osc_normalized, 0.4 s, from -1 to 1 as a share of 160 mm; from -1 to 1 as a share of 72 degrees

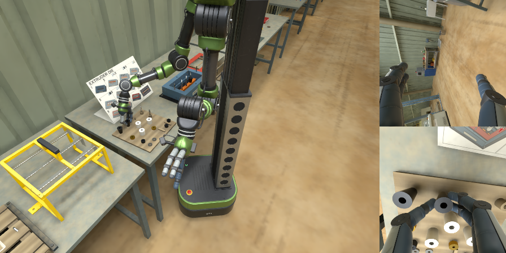R 533 -20 897, 0 0 -100, -36 -93 0, 19, tips 0 -19 144, 12 18 146, -12 17 146. L 260 664 1246, 36 87 -34, -13 -32 -94, 126, tips 0 75 145, 12 -74 147, -12 -74 147. Base. Camera 252 1067 1846, -8 -73 -68, -100 10 1

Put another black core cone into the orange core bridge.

[-0.038, -0.059, 0.350, 0.004, 0.001, -0.082, 0.92, 0.000, 0.000, 0.000, 0.000, 0.000, 0.000, 0.000, 0.000, 0.000, 0.000, 0.000, 0.000, 0.000, 0.000, 0.000, -1.00, 0.000, 0.000, 0.000, 0.000, 0.000, 0.000, 0.000, 0.000, 0.000, 0.000, 0.000, 0.000]
